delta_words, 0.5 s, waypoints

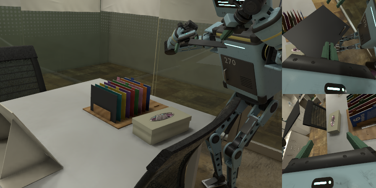R 274 218 1440, -25 50 -83, -76 43 48, 110. L 380 110 1119, -20 71 68, 96 0 28, 4. Base. Camera 576, 2 34 94, 100 -7 0

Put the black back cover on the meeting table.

R right 0 L right 0 tipaway 0 close 4 B519411576
